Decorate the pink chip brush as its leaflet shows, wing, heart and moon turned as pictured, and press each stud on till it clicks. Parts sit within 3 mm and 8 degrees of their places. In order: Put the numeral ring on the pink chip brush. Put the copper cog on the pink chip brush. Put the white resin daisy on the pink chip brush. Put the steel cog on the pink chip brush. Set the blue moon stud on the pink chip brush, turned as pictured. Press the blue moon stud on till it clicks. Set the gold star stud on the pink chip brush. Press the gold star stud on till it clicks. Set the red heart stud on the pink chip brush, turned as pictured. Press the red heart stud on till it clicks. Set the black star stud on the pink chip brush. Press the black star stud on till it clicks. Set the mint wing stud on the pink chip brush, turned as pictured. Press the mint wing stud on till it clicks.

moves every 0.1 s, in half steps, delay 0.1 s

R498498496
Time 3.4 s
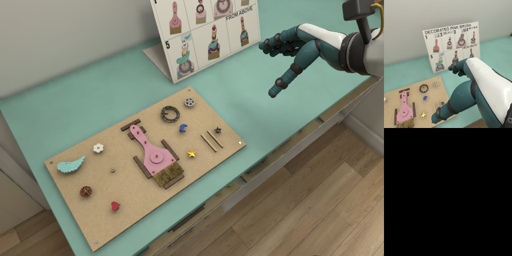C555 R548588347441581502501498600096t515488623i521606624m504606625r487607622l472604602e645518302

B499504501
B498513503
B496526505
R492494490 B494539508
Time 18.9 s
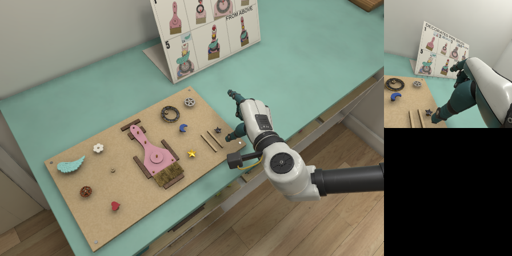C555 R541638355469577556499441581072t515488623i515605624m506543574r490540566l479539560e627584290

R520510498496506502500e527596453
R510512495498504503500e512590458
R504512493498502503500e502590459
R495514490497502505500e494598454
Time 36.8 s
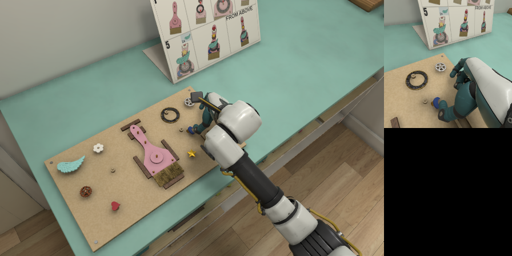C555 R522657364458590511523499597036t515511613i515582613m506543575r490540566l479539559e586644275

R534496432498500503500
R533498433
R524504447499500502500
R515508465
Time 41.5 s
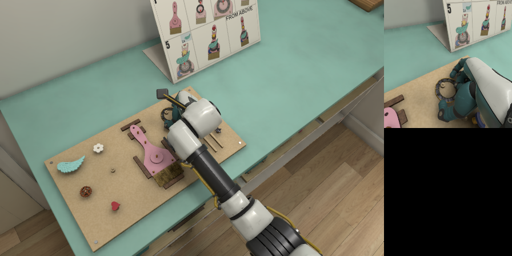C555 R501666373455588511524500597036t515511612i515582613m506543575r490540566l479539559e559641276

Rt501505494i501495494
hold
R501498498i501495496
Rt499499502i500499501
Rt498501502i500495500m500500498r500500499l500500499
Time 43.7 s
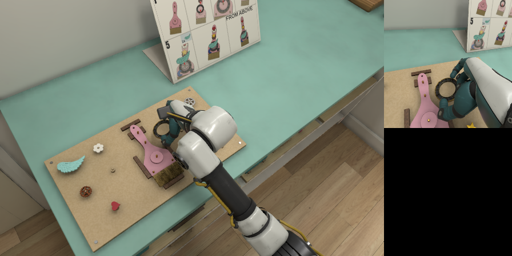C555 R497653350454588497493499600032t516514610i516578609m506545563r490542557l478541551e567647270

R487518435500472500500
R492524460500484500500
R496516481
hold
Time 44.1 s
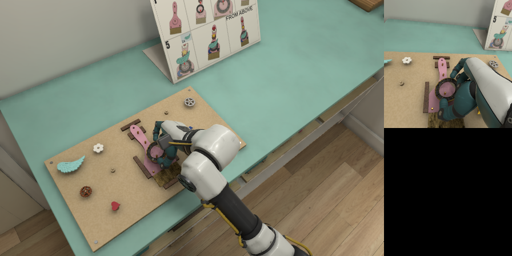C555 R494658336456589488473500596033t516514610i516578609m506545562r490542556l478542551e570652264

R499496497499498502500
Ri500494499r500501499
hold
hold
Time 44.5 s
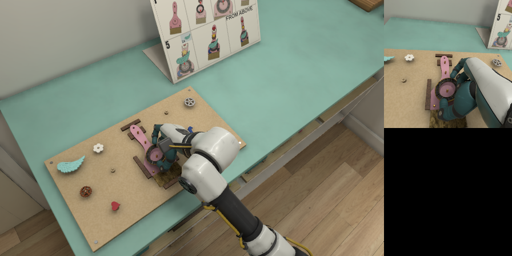C555 R494658336455588487472500596033t516514610i516579609m506545562r490543556l478542551e571652264

R501498498
R501502498
R503504499
R503506499
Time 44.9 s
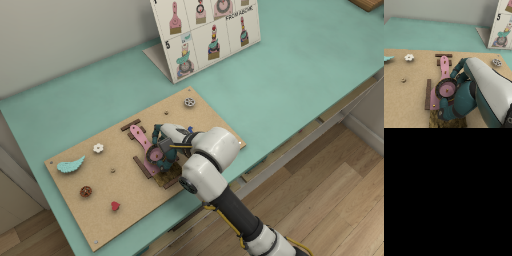C555 R494659336455588487472500596033t516514610i516579609m506545562r490543556l478542551e571652264

R501506498501500498500
R501506498
R499504497
R501504498
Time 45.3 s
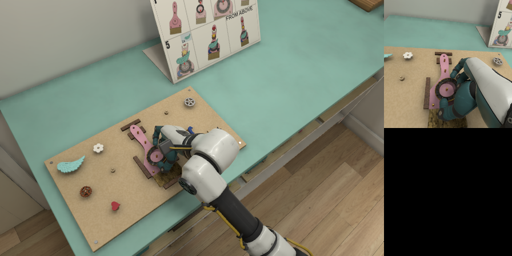C555 R494661336456589487472500596033t516514610i516579609m506545562r490543556l478542551e571652263

R499504497
R501506498
R499506497
R499506497
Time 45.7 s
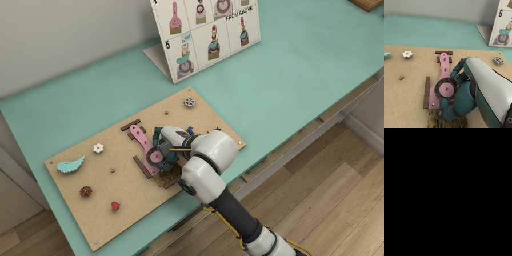C555 R494662336456589487472500596033t516514610i516579609m506545562r490543556l478542551e572652263

R499502497
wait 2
Rt500503499i500497499
Rt500499500i500499500
Rt499498503i499502504
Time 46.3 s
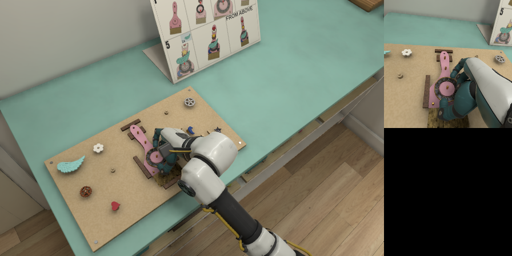C555 R494664336456589487472500596033t516514610i516579609m506545562r490543556l478542551e572653262

Rt499499503
Rt500499503i500503504m500499502r500499501l500499501
Rt499499502r500499502
hold
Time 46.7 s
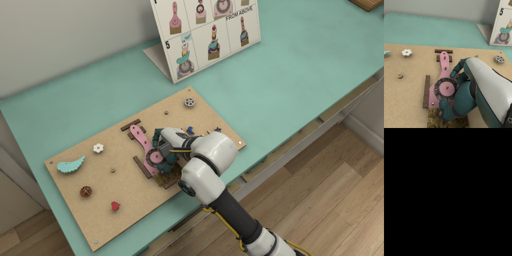C555 R494663336456589487472500596035t515513613i515582614m506545564r490542557l478541552e572653262

R499500497m500500501l500500501
Rt499498500
Rt500498500
Rl501500500
R500498496
R499484494t500498500
R494468494
R473452483500494500500m500500502r500500502l500500502
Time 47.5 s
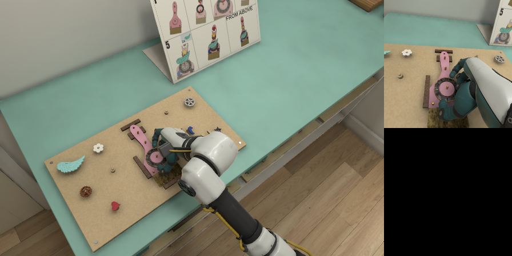C555 R494662336456589487472500596037t515512613i515582614m506545565r490542558l478541553e571652263

R452452467500488500500t501504495i501495493m500499510r500498508l501498507
R429460455502484501500t501507497i500496498m500499509
R419474449500482500500t500504499m500500505r500499505l501499504
R414486445500480500500t500502497i500497498m500500502r500500502l500500501
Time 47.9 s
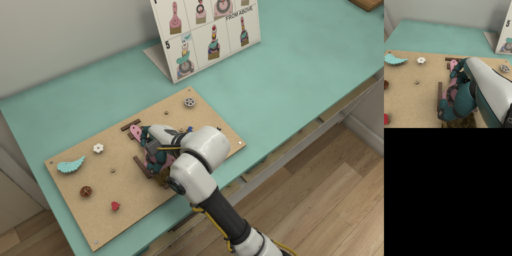C555 R485654331457589484465500594031t516515610i516578610m506543573r490540564l479539558e561651261

R414492445500478500500t501506496i501494496
R412500444500478500500t500499501i500501500m500500501
R414504445500480500500t501506498i501495498m500500497r500501498l500501498
R419512449502480501500t501503499i501497499m500501500r500501500l500500501
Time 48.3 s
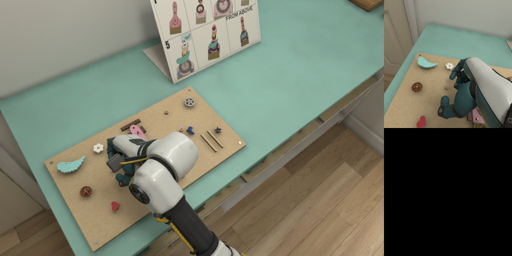C555 R466654318460589477450500587026t516518609i516575610m506543574r490540566l479539559e541648252

R429518455502482501500t500502497i501495497m501500500r500500499l501500500
R454526468500488500500t500501499i500499500m500500502r500499501l500500501
R477528483t500499500i500498500m500499500
R493520493t500503499i500495499m500500497r500500498l500500498
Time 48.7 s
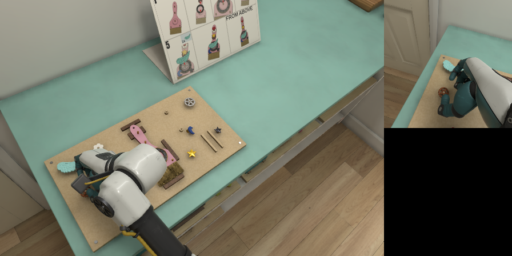C555 R453658311463589473442500581020t516522606i517571607m506544574r490540566l479539559e535646248

Rt500501500i500501500m499500500r500500501l501500500
Rm500500501r500500501
hold
Rl500500501
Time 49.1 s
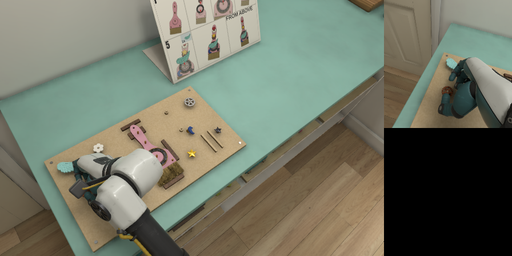C555 R453660310463589473442500581019t517523606i517571607m506543574r490540566l479539559e535646247

R501502498502498501500
R504512498
R504518498
R502520497
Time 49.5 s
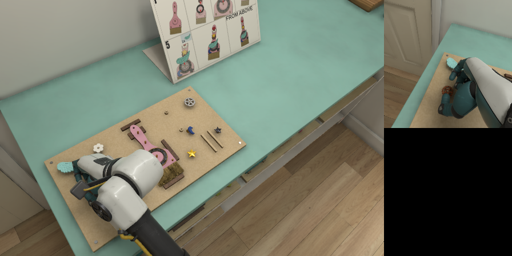C555 R453662310463589473441499581019t517523606i517571607m506543574r490540566l479539560e536647247

R501514498
R501506498
hold
hold
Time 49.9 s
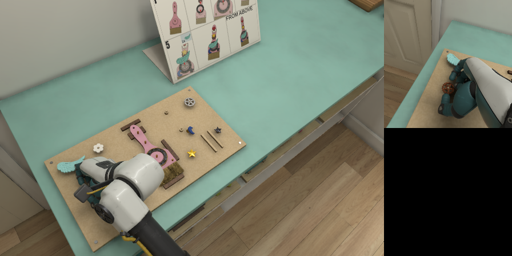C555 R453665311463589473441500581019t517523606i517571607m506543574r490540566l479539560e537647247

Rt501512500i501489500
hold
Ri501488500
Rt500502499i500498499
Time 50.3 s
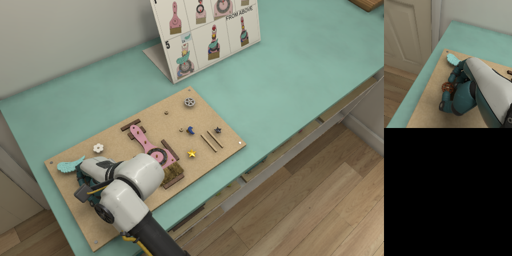C555 R453665311462589473441499581011t517529608i517566609m506543574r490540566l479539560e537647247

Rt500499497i501495496m500500499r500500498l500500499
Rt501503496i502493495m500500497r500500497l500500497
Rt501505497i502493496l501500497
Rt501507497i501492497m500500497r500500497
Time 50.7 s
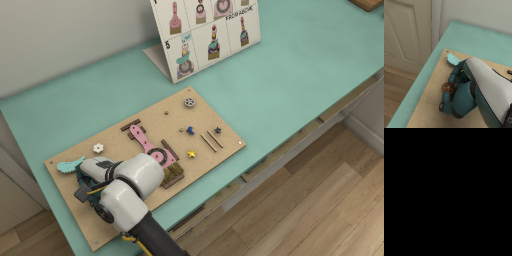C555 R453665311463589473441500581012t517527606i518565607m506543572r490540564l479539557e537647247

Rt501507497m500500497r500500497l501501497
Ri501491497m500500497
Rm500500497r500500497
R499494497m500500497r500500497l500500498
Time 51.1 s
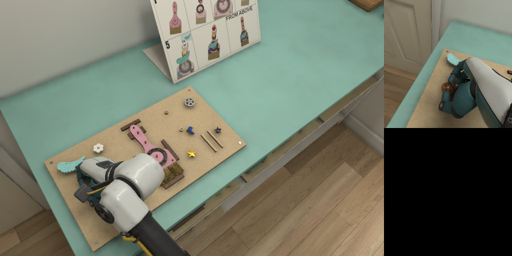C555 R453665311463589473441500581011t518528607i517565608m506543568r490540561l479540555e537647247

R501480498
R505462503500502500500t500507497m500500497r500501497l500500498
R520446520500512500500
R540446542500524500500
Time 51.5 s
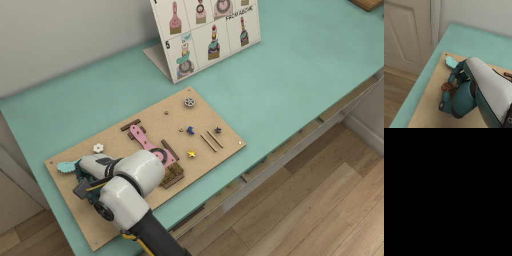C555 R455659312462589474443500582004t518532605i519558606m506543565r490540557l479540552e536647248

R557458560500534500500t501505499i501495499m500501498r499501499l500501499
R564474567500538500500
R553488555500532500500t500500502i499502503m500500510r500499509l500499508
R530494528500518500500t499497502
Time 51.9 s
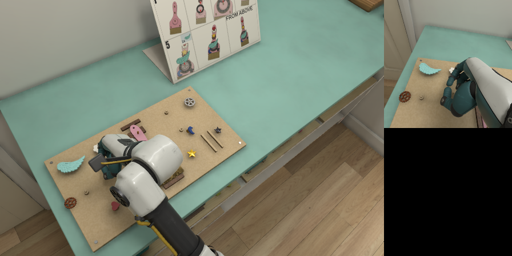C555 R466654325456588484465500594000t518537604i519554605m506544565r490541558l479540553e541647254

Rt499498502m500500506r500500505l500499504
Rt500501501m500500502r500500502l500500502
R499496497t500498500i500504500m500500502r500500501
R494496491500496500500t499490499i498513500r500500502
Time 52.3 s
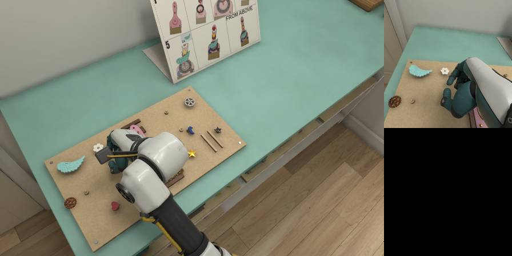C555 R467654326456588485467500594001t518535606i518558608m507543573r490540565l478539559e542647254

R482496479500490500500t499488500
R465496461500478500500
R449496446500470500500
R438500437500464500500i500501500
